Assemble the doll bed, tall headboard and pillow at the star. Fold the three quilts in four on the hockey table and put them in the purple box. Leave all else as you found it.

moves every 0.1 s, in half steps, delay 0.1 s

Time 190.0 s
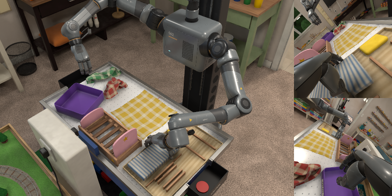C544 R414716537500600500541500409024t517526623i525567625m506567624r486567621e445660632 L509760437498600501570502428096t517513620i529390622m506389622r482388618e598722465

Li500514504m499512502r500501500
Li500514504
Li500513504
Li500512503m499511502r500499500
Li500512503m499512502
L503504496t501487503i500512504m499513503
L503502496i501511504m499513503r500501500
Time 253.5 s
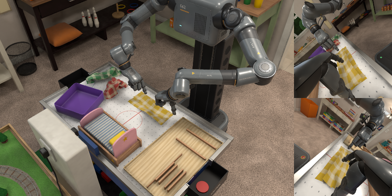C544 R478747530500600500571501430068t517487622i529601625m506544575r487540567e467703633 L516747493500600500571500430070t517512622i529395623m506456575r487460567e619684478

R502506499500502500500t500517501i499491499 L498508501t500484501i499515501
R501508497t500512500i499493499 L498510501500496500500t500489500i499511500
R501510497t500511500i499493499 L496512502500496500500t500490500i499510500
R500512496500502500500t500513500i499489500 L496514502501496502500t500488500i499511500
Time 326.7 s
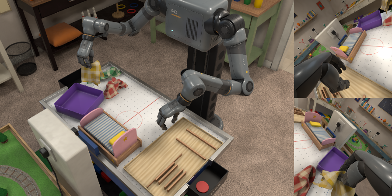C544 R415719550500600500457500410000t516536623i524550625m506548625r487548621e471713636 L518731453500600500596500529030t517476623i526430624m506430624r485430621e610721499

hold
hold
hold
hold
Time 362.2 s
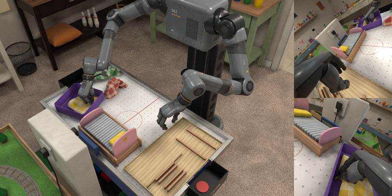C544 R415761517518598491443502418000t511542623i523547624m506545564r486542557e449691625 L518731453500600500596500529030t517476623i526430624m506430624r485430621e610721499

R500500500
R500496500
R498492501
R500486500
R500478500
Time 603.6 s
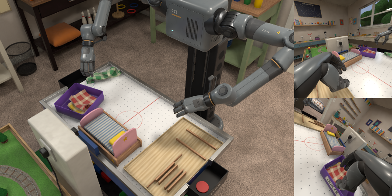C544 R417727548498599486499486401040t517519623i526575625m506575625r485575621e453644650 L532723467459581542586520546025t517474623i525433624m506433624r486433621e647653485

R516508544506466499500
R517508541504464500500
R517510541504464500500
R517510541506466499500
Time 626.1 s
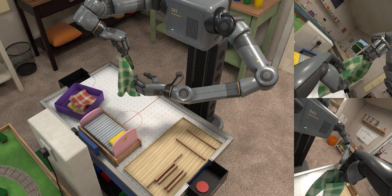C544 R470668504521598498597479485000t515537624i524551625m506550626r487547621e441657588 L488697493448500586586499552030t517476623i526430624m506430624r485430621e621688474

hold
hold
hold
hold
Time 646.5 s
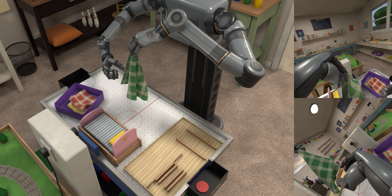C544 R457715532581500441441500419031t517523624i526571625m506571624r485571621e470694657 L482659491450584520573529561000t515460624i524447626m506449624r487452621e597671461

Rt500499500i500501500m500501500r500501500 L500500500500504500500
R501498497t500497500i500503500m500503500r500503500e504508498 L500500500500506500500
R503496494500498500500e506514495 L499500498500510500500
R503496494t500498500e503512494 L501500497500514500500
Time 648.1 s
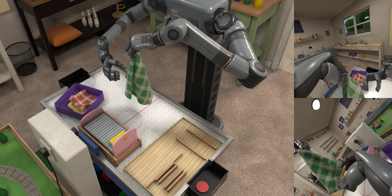C544 R460712525585500448448500415037t517520624i526574625m506574624r485573621e470701651 L482659491465584542594530519000t515459624i524447626m506448625r487452621e600672461

R504494491500496500500e493500490 L497500499500522500500
R506494490e494500492 L497500499500522500500
R505494488500496500500e493500490 L499500498500522500500
R503494489e491500491 L499500498500522500500
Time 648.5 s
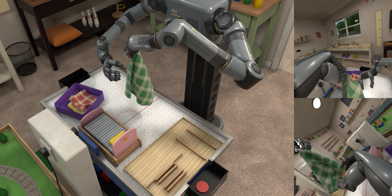C544 R461710523586500450450500414037t517520624i526574625m506574624r485573621e468701649 L482659491472584547595530503000t514459624i524447626m506448625r487452621e596673461

R504494491500496500500e494500492 L499500498500522500500
R504494491 L497500499500522500500
R503494489500496500500 L498498501500522500500
R503494489 L498500501499522498500
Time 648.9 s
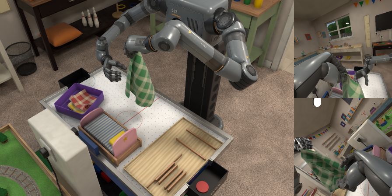C544 R462709521588500452452500412037t517520624i526574625m506574624r485573621e467702647 L482659491480584551595530487000t514459624i524447626m506448625r487452621e590674461

R503494489500496500500 L499500498499524498500
R504494491 L497500499500524500500
R504494491500496500500 L497498499500522500500
R504494491 L497500499500522500500
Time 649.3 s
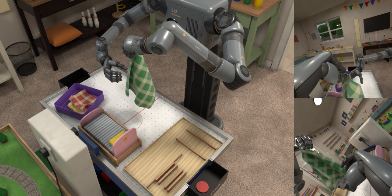C544 R462708519589500455455500411037t517520624i526574625m506574624r485573621e465702645 L482659491490584554591530471000t514459624i524447626m506448625r487452621e584674461

R503494489500496500500 L497500499500522500500
R505494488 L498500501500522500500
R504494491500498500500 L500500500500520500500
R503496494500498500500 L500500500500516500500
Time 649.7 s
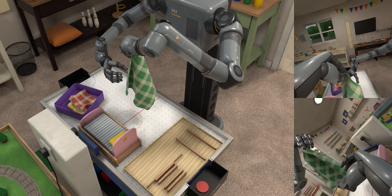C544 R463707517590500457457500410037t517520624i526574625m506574624r485573621e464702642 L482659491499584555585530456000t514459624i524448625m506448625r487452621e577674462

R502498495500498500500 L500498500500512500500t506474489
R503498496500498500500 L500500500500508500500
L500500500
R502498499
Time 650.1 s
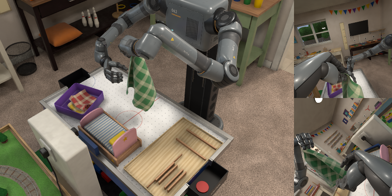C544 R464706516591500458458500409037t517520624i526574625m506574624r485573621e463702641 L482659491504584555580530448000t514459624i524448625m506448625r487452621e573673463

hold
hold
hold
hold
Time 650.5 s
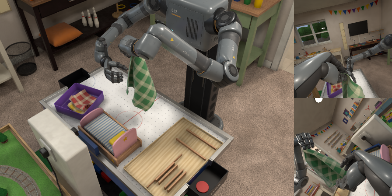C544 R464706515591500458458500409037t517520624i526574625m506574624r485573621e463702641 L482659491504584555580530448000t514459624i524448625m506448625r487452621e573673463

hold
hold
hold
hold
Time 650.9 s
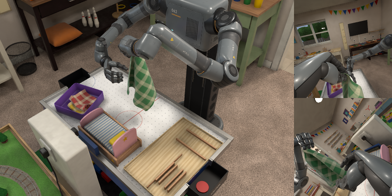C544 R464706515591500458458500409037t517520624i526574625m506574624r485573621e463702641 L482659491504584555580530448000t514459624i524448625m506448625r487452621e573673463

hold
hold
hold
hold
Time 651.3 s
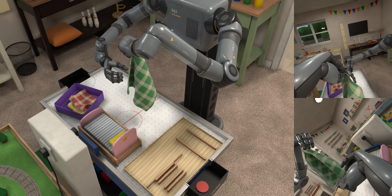C544 R464706515591500458458500409037t517520624i526574625m506574624r485573621e463702641 L482659491504584555580530448000t514459624i524448625m506448625r487452621e573673463

hold
hold
hold
hold
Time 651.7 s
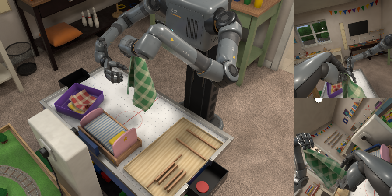C544 R464706515591500458458500409037t517520624i526574625m506574624r485573621e463702641 L482659491504584555580530448000t514459624i524448625m506448625r487452621e573673463

hold
hold
hold
hold
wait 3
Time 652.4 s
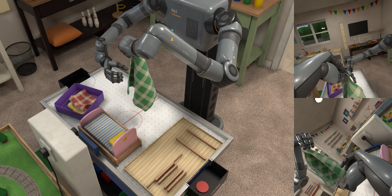C544 R464706515591500458458500409037t517520624i526574625m506574624r485573621e463702641 L482659491504584555580530448000t514459624i524448625m506448625r487452621e573673463

hold
hold
hold
hold
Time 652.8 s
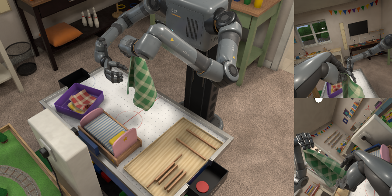C544 R464706515591500458458500409037t517520624i526574625m506574624r485573621e463702641 L482659491504584555580530448000t514459624i524448625m506448625r487452621e573673463

hold
hold
hold
hold
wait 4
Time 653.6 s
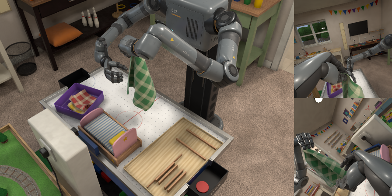C544 R464706515591500458458500409037t517520624i526574625m506574624r485573621e463702641 L482659491504584555580530448000t514459624i524448625m506448625r487452621e573673463

hold
hold
hold
hold
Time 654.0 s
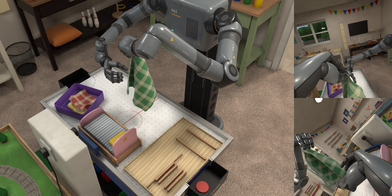C544 R464706515591500458458500409037t517520624i526574625m506574624r485573621e463702641 L482659491504584555580530448000t514459624i524448625m506448625r487452621e573673463

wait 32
R504500500500502500500t500502500r500498500
R510500502500504500500t500506499i500497500m500499500
R514500502500506500500t500502500i500498500m500498500
R517500502500508500500t500504500i500498500m500499500
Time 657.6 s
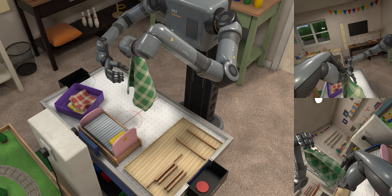C544 R465706515590500457457500410033t517524623i526572625m506573624r485572621e463702642 L482659491504584555580530448000t514459624i524448625m506448625r487452621e573673463

R524500503500510500500t500498500m500498500
R529500503500512500500
R531502504500514500500t500498500
R531502504500514500500
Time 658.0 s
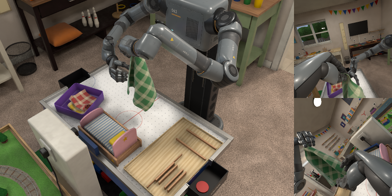C544 R470706516586500450450500414032t517523623i526571625m506571624r485572621e466701646 L482659491504584555580530448000t514459624i524448625m506448625r487452621e573673463

R530500502500514500500
R529500503500512500500
R526502502500512500500
R522500502500510500500
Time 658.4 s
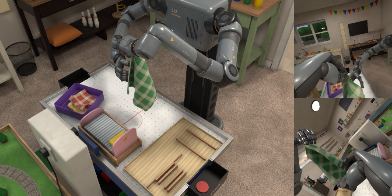C544 R477706516580500440440500420032t517522623i526571625m506571624r485571621e468698652 L482659491504584555580530448000t514459624i524448625m506448625r487452621e573673463

R517500502500506500500
R512500501500504500500
R506500499
hold
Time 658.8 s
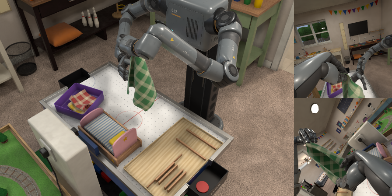C544 R480706516578500437437500422032t517522623i526571625m506571624r485571621e468697653 L482659491504584555580530448000t514459624i524448625m506448625r487452621e573673463

hold
hold
R504500498
R506500495
R509498491
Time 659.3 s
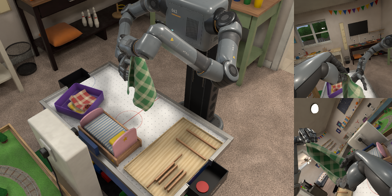C544 R480707516578500437437500422032t517522623i526571625m506571624r485571621e468697653 L482659491504584555580530448000t514459624i524448625m506448625r487452621e573673463

R510498488
R513500486
R516500483
R516500483
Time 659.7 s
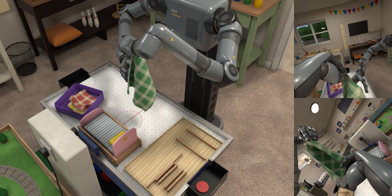C544 R483706513578500437437500422032t517522623i526571625m506571624r485571621e465696651 L482659491504584555580530448000t514459624i524448625m506448625r487452621e573673463

R516500483
R515500485
R512500489
R509500491
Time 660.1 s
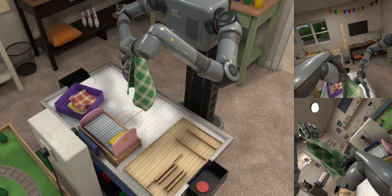C544 R486706510578500437437500422032t517522623i526571625m506571624r485571621e461694647 L482659491504584555580530448000t514459624i524448625m506448625r487452621e573673463

R505498493
R503498496
hold
hold
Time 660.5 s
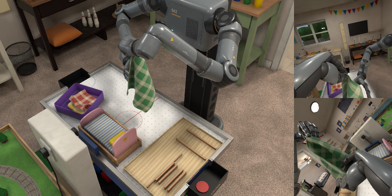C544 R487706509578500437437500422032t517522623i526571625m506571624r485571621e459693645 L482659491504584555580530448000t514459624i524448625m506448625r487452621e573673463

hold
hold
hold
hold
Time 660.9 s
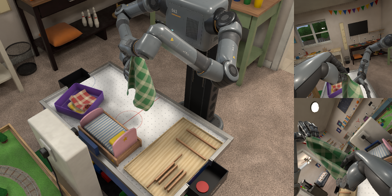C544 R487706509578500437437500422032t517522623i526571625m506571624r485571621e459693645 L482659491504584555580530448000t514459624i524448625m506448625r487452621e573673463

hold
hold
hold
hold
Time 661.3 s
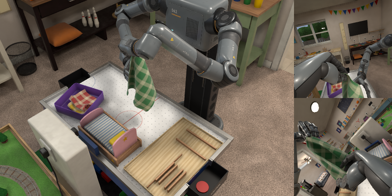C544 R487706509578500437437500422032t517522623i526571625m506571624r485571621e459693645 L482659491504584555580530448000t514459624i524448625m506448625r487452621e573673463

hold
hold
hold
hold
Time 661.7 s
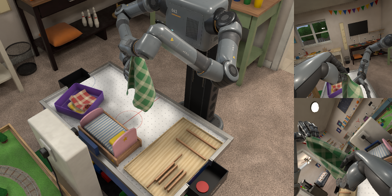C544 R487706509578500437437500422032t517522623i526571625m506571624r485571621e459693645 L482659491504584555580530448000t514459624i524448625m506448625r487452621e573673463

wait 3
Rt500505500i500495500m500496500r501494500
hold
Ri500495500m500496500r501494500
Rt500504500i500495500m500496500r501494500
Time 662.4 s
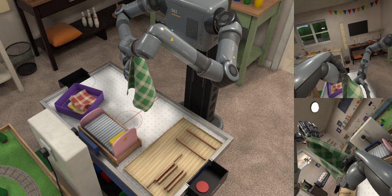C544 R487706509578500437437500422026t517526623i525568625m506568624r486567621e459693645 L482659491504584555580530448000t514459624i524448625m506448625r487452621e573673463

Ri500495500m500496500r501494500
Rt500503500i500495500m500496500r501494500
Rt500504500i500495500m500496500r501494499
Rt500504500i500495500m500496500r501494500
